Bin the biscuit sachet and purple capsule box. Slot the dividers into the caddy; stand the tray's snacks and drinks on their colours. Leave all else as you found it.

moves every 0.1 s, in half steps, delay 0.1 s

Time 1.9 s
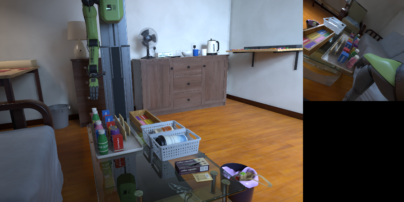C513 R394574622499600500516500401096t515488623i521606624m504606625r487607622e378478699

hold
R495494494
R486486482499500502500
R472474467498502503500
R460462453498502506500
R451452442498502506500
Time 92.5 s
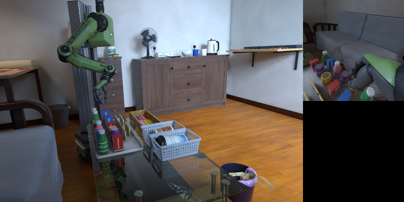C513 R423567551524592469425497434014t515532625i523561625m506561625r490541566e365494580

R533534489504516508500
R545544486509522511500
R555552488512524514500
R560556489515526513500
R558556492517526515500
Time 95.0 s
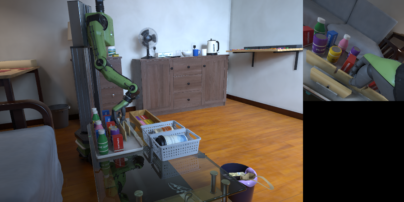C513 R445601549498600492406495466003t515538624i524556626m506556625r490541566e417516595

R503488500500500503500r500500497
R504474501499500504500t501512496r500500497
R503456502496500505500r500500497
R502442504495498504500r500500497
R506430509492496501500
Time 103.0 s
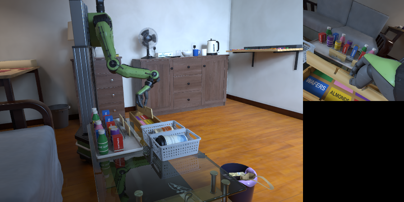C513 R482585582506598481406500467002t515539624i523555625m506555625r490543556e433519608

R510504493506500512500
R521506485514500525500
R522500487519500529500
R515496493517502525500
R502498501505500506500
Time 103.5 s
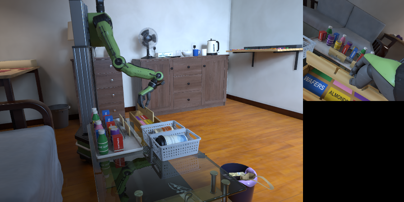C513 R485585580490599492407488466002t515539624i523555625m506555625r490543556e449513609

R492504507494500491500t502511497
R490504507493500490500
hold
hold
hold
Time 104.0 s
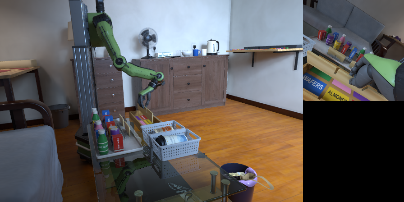C513 R484586581493599490406490467002t515539625i523555625m506555625r490543556e445515609

R500504500
R500508500501500498500
R499510502500498497500
R499510502500498497500
hold
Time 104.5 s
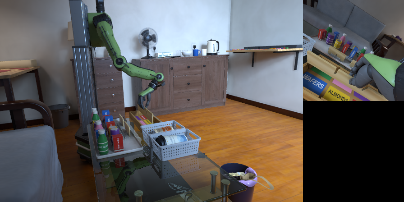C513 R484587581494599490406491466002t515539625i523555625m506555625r490543556e445515610

hold
hold
R502500501500500497500
hold
R499502502t501512496i499493497m500495498
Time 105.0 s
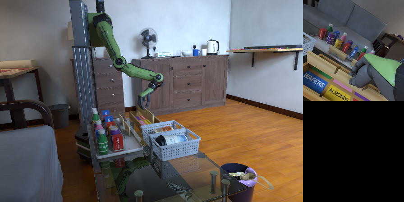C513 R484588581495599489406492466002t515539625i523555625m506555625r490543556e444515610

R499506502
R497510500501498498500
R500510500
hold
hold
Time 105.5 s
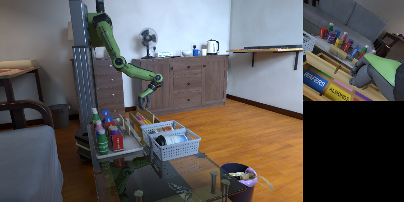C513 R484590581496599490407493465001t515539625i523555625m507555625r490543556e444516610

R498506499500500500500
hold
hold
R498502499498502499500
R498498499
R497494500497504500500
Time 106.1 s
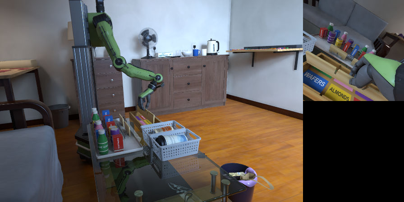C513 R484590581497599489406493466001t515539625i523554625m507555625r490543556e444516610

R500492500496504499500
R502494501
R500496500
hold
hold
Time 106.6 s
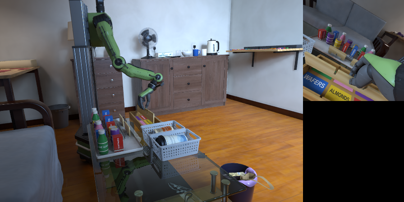C513 R484588581497599487406493468002t515538625i523554625m507555625r490543556e443516610

R500500500500502500500
R500502500500502503500
R502502501500502503500
R502500501500504503500
hold
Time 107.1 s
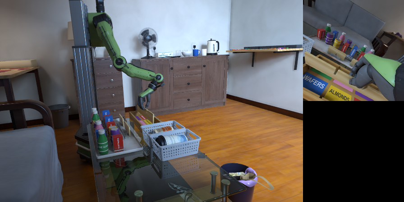C513 R484589581495599488405492470002t515538625i523554625m507555625r490543556e445515610

hold
hold
R502500501
R502504501
R500508500t502513496i499494498
hold
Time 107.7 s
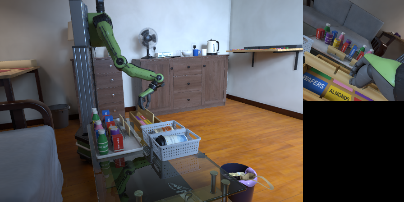C513 R484589581495599488405491470002t515539625i523555625m507555625r490543556e446515610

R500500500500498500500
hold
R500500500500500500500
hold
hold
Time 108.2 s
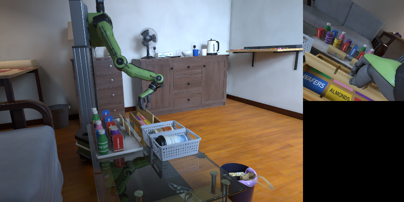C513 R484590581495599488405492470002t515539625i524555625m507556625r490543556e446515610

R499496502498500499500
R499492502
R497498500
R498506499
hold
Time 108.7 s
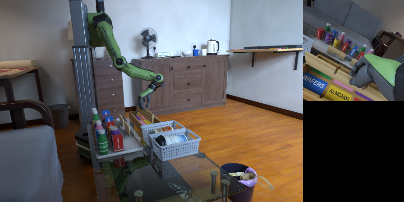C513 R484590581496599488405492470002t515539625i524555625m507556625r490543556e445515610

hold
hold
R502492501
R502486501
R500484500
R500484500497500500500t503513496
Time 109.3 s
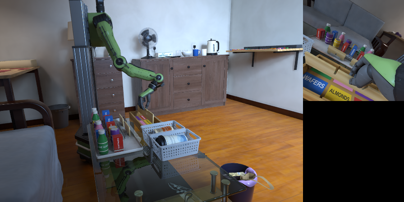C513 R484588581496599487405492470002t515539625i524555625m507556625r490543556e445516610

R500490500
R500496500500500500500
hold
hold
R500504500501498498500
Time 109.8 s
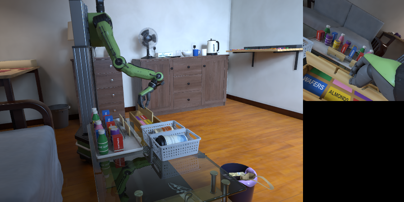C513 R484586581495599487405492470002t515539625i524555625m507556625r490543556e444516610

R500508500501496498500
hold
hold
hold
R500500500500498500500
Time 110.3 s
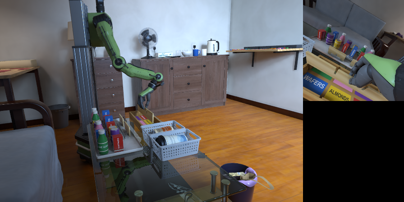C513 R484588581496599487406493468002t515539625i524555625m507556625r490543556e443516610

R498502499
R498504499
R499506502500500500500
R499508502
R500508500501500498500
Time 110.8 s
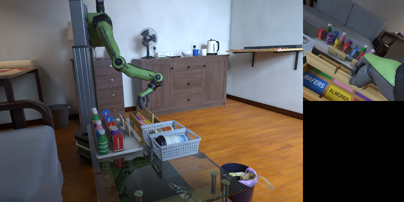C513 R484589581497599488406493467002t515539625i524555625m507556625r490543556e443516610

R500506500
hold
R500500500
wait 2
R502494501500500503500
R503490502
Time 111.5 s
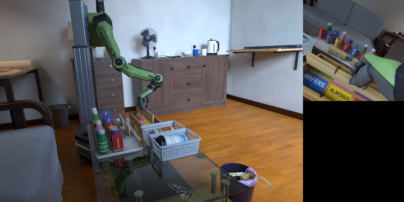C513 R484590581497599488406493467002t515539625i524555625m507556625r490543556e444516610

hold
R500502500500500500500
R498508499
R500510500
R500506500
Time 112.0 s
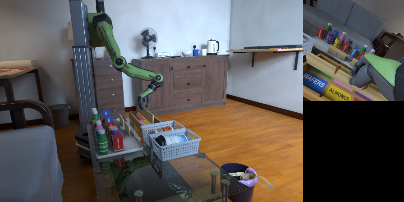C513 R484590581496599489406493467002t515539625i524555625m507556625r490543556e445516610

R500502500500500500500
hold
hold
R499512502501500498500
R497526500
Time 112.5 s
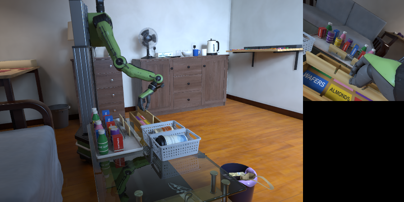C513 R484591581497599489406493467002t515539625i524555625m507556625r490543556e445515610

R498532499502500497500
R498532499501500496500
R497526500501500496500
R499518502
R500508500501500498500
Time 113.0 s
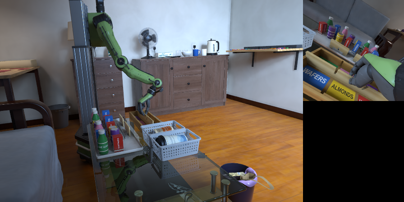C513 R483599581500600491405497468002t515539625i524555625m507556625r490543556e448515612

hold
R500500500
hold
Rt501510496i499495498m500496498
R500502500t500503499i500498499m500499499
Rt500499500i500501500m500501500
R500500500t500498500i500502500m500502500
R500496500t500497500i500503500m500503500
R500486500499500502500t500496500i500504500m500504500
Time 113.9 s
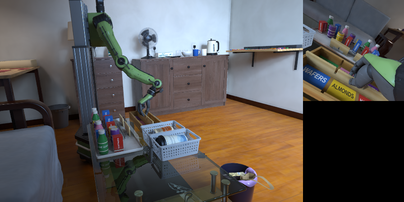C513 R483599581500600491406497467006t515537625i524557625m507558625r490543556e448515612

R500474500499500504500t500494500i500505500m500505500r500498504
R494466501498498503500t500496500i500503500m500503500r500497506
R484464505496494502500r500497507
R457472515499488502500r500499506
R431484524502480501500
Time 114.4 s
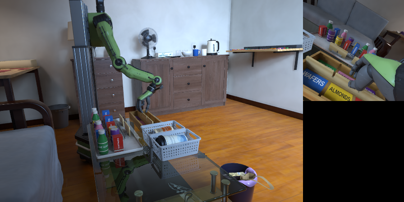C513 R481592582498599488407494464016t515532625i524562625m507562625r490540563e437518610

R416494528503478500500m499500500
R418500527503480500500r500500501
R437502521504486501500
R459502515504490501500
R480500507
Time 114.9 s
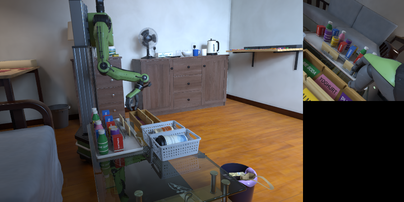C513 R462591588500600491414495449016t515531625i524562625m506562625r490540566e413521608

R493500502
hold
hold
hold
B500500499
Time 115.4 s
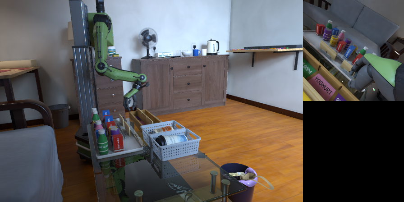C513 R460591589500600492415496448016t515531625i524562625m506562625r490540566e412521608

B500500489
B500500472
B500500456
R498500499 B500500449
B500500454
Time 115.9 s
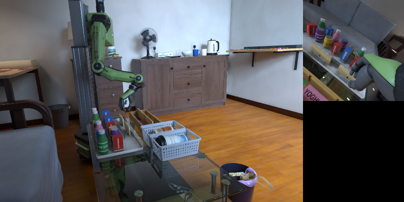C513 R449591582499600492409495458016t515531625i524562625m506562625r490540566e404521606

B500500468
hold
R502500501
hold
hold
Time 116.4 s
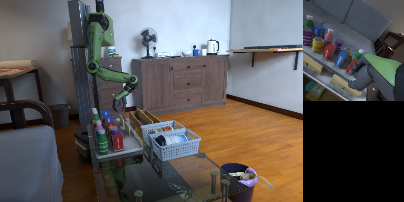C513 R444591579499600492407496463016t515531625i524562625m506562625r490540566e400521605

hold
hold
R500514500502502501500
R500528500502504501500
R502536501503504500500
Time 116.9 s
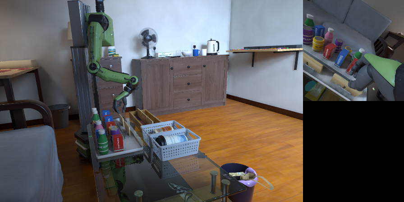C513 R444594579498600493407495464016t515531625i524562625m506562625r490540566e402522606

R500538500503502500500
R500534500503502500500
R499526502
R499514502
hold
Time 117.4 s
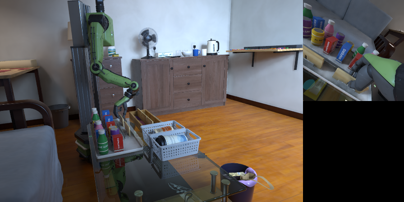C513 R444601579498600495406496466016t515531625i524562625m506562625r490540566e405522608

hold
Rt500505499i500497500m500496500
R500500500500500500500t500506499i500496500m500495500
Rt500506500i500496500m500495500
Ri500496500m500495500
Rt500503500i500496500m500495500
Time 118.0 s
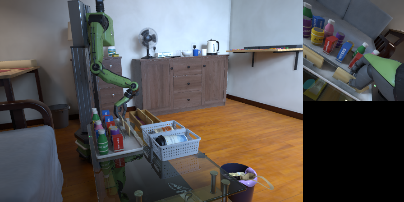C513 R444602579498600495406496466005t515537625i524557625m506557625r490540566e405522608

Rt500500499i500495500m500497500
Rt500500499i500495500m500501499
Rt500506498i499499499m500498498
Rt501512497i498499499m500495498r500500498
Rt502515496i498497498m500494498r500500497
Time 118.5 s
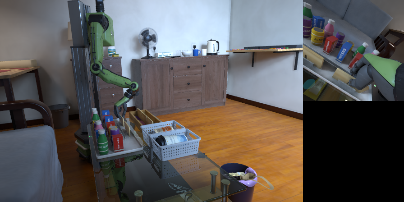C513 R444602579498600495406496466003t515538624i524555625m506555625r490540565e405522608

R502496501i499495498
R502484501t501512496i499494497m499493497r500500497
R502468501497498500500t501511496r500500497
R499452502496496499500i499494498
R494440501495494496500r500500497
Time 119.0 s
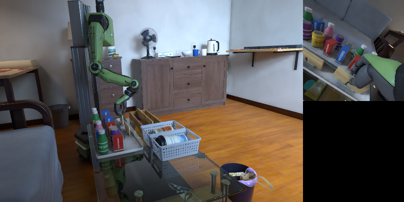C513 R444595579499600493407496464002t515539624i524556625m506555625r490540560e402522606

R488438496493486490500
R481442489493476482500m500494497r500501497
R477448478493470482500
R478456466494466488500
R479466460494464495500r500501499
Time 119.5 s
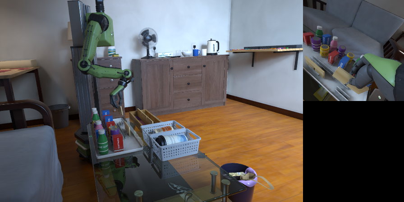C513 R440581575512599488415504447002t515538624i524555625m506555625r490541557e387517601

R482476457494462498500
R481482454494462501500
R483486453494464505500i499495498r499501499
R485486452495464506500
R487486453495462506500
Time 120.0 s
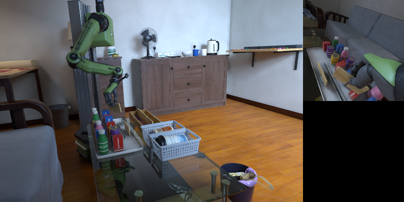C513 R435575563516598488439500421002t515538624i524555625m506554625r490543556e375505588

R487486456495464506500
R489484457494464508500
R489484457494464508500
R491486459496464509500
R494488461496464509500
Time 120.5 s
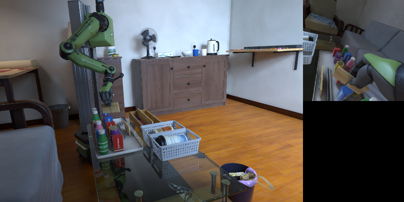C513 R432571550512599489474492404002t515538624i524555625m506555625r489543555e370487573

R497494460497464510500
R498510462499468512500
R499524467502474511500
R499534477504484508500
R499534487505494504500
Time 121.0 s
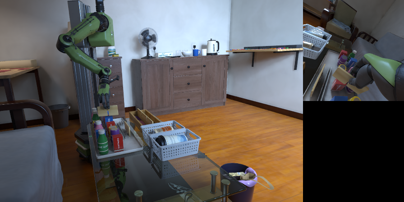C513 R431575541505600492501492400002t515538624i524555625m506555625r489543555e371482569

R501520496503500500500
Rt500511496m500493496
hold
hold
R500500500
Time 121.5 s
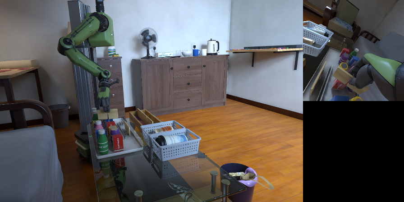C513 R431578541505600494501494400002t515538624i524555625m507554625r489543555e371484570

B500500501
B500500508
B500500523
R502500501 B500500540
R504500501 B500500554
B500500563
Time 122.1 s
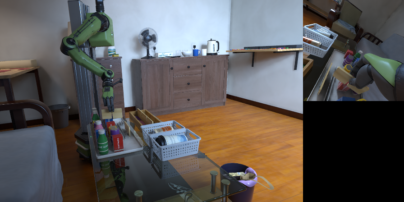C513 R439578544505600494507494400002t515538624i524555625m507554625r489543555e378484569

R502498501 B500500567
B500500568
B500500565
B500500557
B500500546
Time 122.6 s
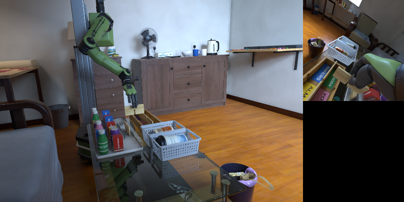C513 R472578560507600495532493405002t515538624i524555625m507554625r489543555e406484570

R497500500 B500500531
B500500515
R497500498
hold
hold
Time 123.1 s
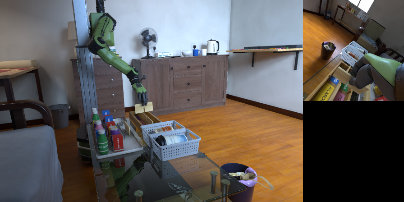C513 R483578569507600496541494409002t515538624i524555625m507554625r489543555e417484572

hold
R506506499
R512514497500502500500
R517518497
R517518497499502502500
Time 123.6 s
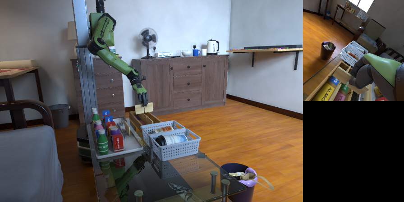C513 R484580568507600496540494409002t515538624i524555625m507554625r489543555e417486573

R514516498499502502500
R511512498
R507506500500502500500
R503502500
hold
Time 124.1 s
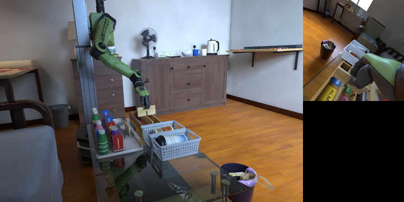C513 R488584568506600496538494408002t515538624i524555625m507554625r489543555e418493577

hold
hold
R500502500
R500504500499500502500
R502504501
R502504501
